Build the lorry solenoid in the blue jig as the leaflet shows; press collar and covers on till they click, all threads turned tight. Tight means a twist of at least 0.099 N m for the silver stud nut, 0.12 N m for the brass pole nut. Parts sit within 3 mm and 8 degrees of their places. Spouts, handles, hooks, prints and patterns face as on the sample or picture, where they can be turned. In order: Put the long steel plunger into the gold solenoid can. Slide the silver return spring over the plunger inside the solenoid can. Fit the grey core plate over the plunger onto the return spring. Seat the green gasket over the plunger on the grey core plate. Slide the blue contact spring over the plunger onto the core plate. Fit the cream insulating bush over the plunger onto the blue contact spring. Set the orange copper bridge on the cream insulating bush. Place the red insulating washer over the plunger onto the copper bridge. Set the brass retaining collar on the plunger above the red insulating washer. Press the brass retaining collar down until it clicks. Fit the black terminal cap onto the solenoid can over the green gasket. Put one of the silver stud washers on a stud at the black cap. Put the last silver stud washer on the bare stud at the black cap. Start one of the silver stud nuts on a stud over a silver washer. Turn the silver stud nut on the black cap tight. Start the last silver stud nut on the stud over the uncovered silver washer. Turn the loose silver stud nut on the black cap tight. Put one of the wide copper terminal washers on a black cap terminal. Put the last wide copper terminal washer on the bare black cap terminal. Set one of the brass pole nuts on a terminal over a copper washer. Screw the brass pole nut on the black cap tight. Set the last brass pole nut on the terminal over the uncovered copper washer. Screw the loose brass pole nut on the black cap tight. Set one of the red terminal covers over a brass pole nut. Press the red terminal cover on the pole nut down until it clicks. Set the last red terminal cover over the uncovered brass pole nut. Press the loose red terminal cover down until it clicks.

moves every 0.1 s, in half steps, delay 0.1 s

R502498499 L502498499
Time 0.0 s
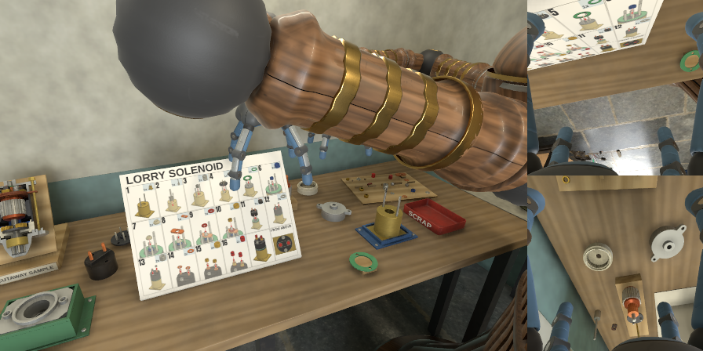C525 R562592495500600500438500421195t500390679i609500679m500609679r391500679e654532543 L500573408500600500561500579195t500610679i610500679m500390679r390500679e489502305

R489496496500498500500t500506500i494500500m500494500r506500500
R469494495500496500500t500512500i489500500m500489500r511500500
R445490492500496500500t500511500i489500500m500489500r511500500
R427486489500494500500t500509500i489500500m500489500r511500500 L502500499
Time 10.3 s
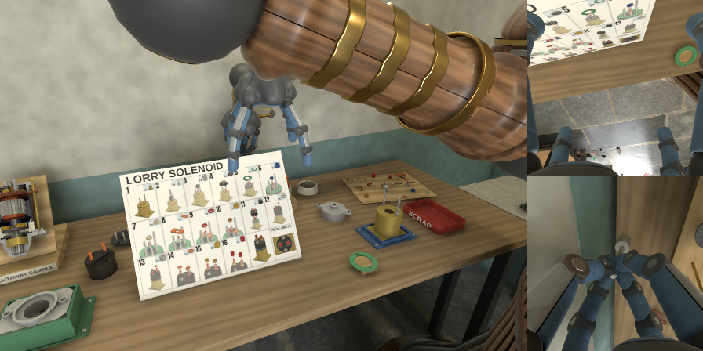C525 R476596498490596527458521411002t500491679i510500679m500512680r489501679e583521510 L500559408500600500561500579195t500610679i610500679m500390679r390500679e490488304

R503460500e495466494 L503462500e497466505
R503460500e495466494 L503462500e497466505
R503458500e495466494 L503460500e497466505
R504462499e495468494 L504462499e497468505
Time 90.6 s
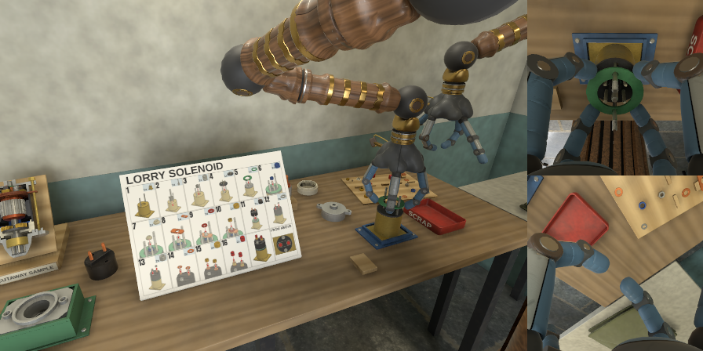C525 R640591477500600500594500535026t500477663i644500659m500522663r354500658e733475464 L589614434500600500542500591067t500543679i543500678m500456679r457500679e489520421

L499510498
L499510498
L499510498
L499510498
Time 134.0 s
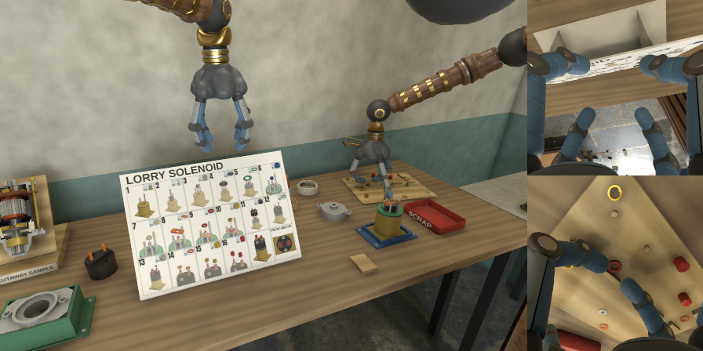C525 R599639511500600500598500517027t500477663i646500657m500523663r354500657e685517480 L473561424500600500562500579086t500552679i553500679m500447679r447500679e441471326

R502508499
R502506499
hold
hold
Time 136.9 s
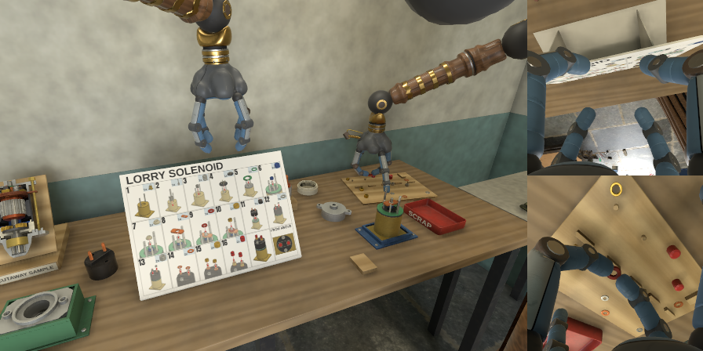C525 R600627509500600500598500518012t500483663i622500674m500515663r378500674e689507482 L473561424500600500562500579086t500552679i553500679m500447679r447500679e441471326

R504446414500494500500e525476499
R507450398498492499500
R507454390498492499500
R506458385498494499500
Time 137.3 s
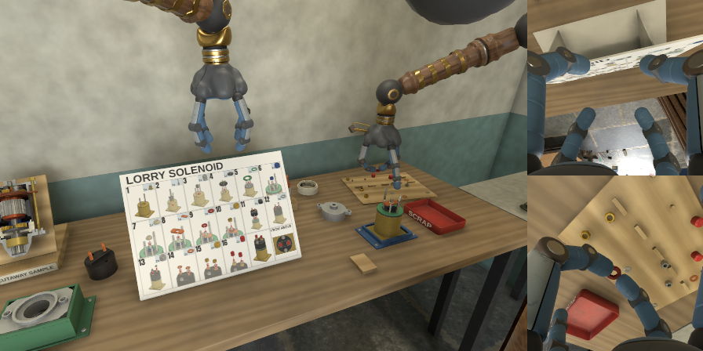C525 R600616490500600501597500523012t500483663i622500674m500515663r378500674e695501481 L473561423500600500562500579086t500552679i553500679m500447679r447500679e441471326

R504462385498494499500
R502464384498492499500
R496464384498492499500
R489462386498492499500
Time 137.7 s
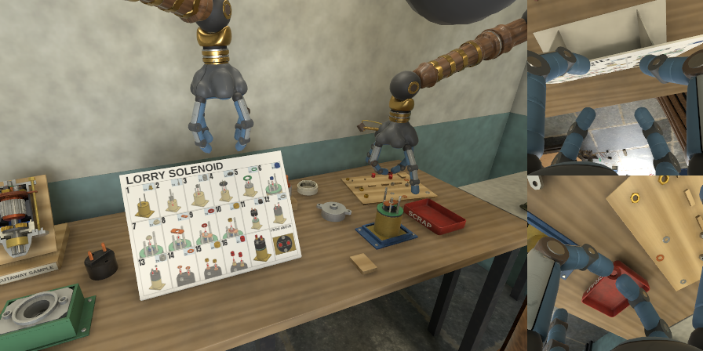C525 R600607465500600501596500528012t500483663i622500674m500515663r378500674e695498482 L473561424500600500562500579086t500552679i553500679m500447679r447500679e441471326

R475464391498492499500e451508511
R463468398498494499500e434516512
R459480413498494499500
R461496433
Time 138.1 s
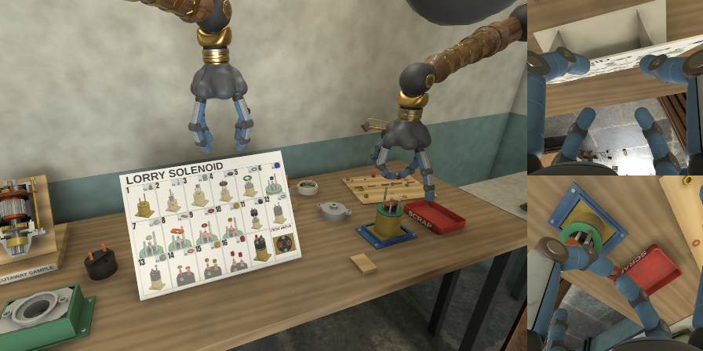C525 R594600442500600501595500533012t500484663i622500674m500515663r378500674e682500484 L473561424500600500562500579086t500552679i553500679m500447679r447500679e441471326

R476514460498498499500
R492524485
R501518498
hold
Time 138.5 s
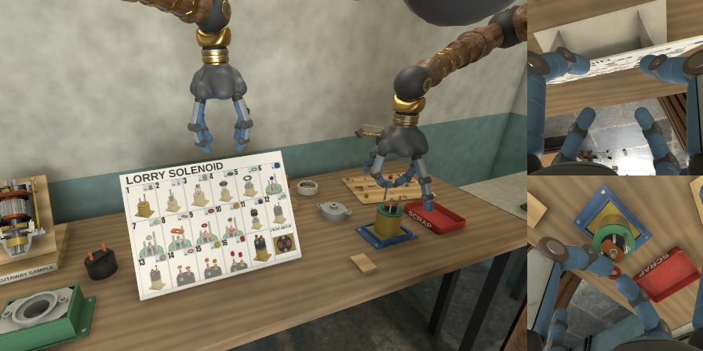C525 R589603435500600500594500534012t500484663i622500674m500515663r378500674e676504485 L473561424500600500562500579086t500552679i553500679m500447679r447500679e441471326

hold
hold
hold
hold
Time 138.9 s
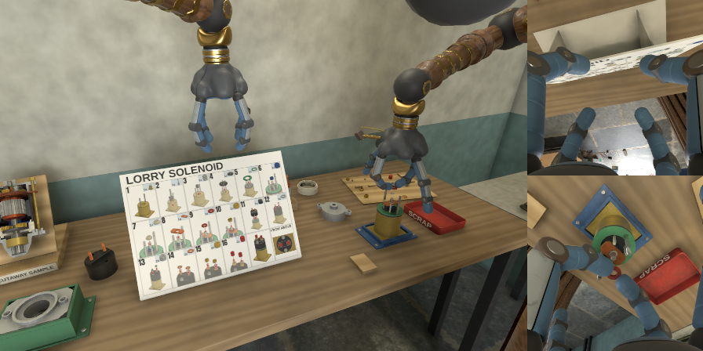C525 R589604435500600500594500534012t500484663i622500674m500515663r378500674e676504485 L473561424500600500562500579086t500552679i553500679m500447679r447500679e441471326

hold
hold
Rt500504497m501496498r501500501
hold
hold
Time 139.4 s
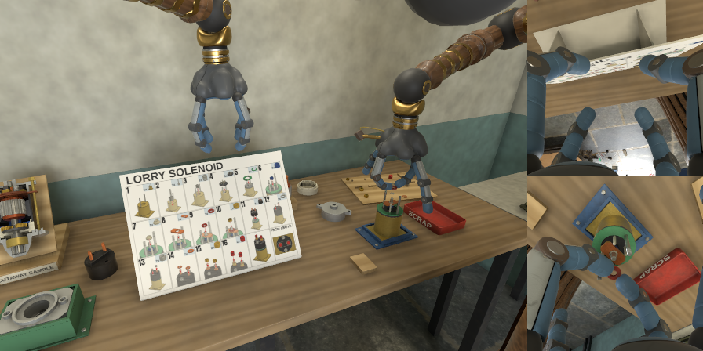C525 R589604435500600500594500534012t500484663i622500674m500516663r378500674e676504485 L473561424500600500562500579086t500552679i553500679m500447679r447500679e441471326

hold
Rt500502499i501500499m500497498r498500499
Rt500501499i505500497r495500497
Ri507500496r493500496
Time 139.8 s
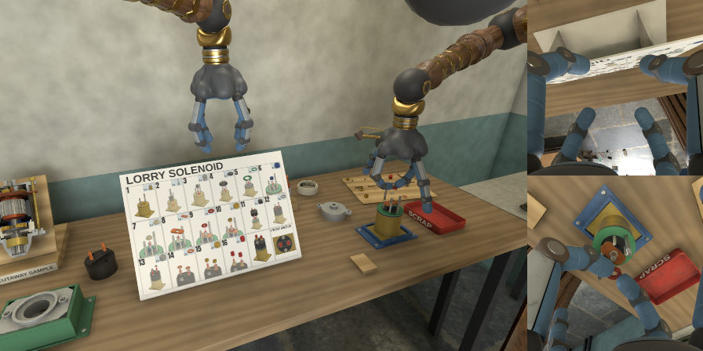C525 R589604435500600500594500534012t500484662i622500674m500516663r378500674e676504485 L473561424500600500562500579086t500552679i553500679m500447679r447500679e441471326

Ri507500496r493500496
R502506499i505500497r495500497
R502518499
R501526498
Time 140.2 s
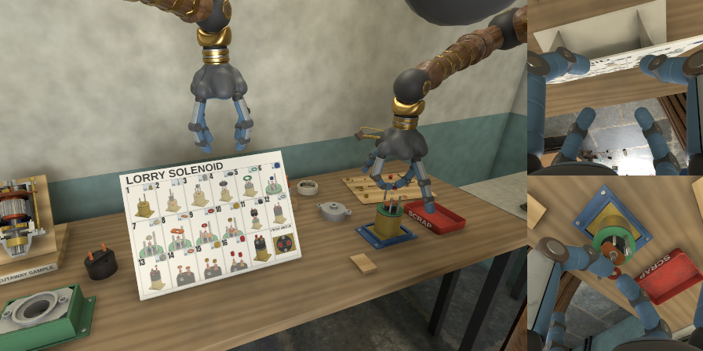C525 R589605435500600500594500534012t500484662i629500670m500516663r371500670e676505484 L473561424500600500562500579086t500552679i553500679m500447679r447500679e441471326

R501526498i502500499r498500499
R502520499
R502514499
R502508499
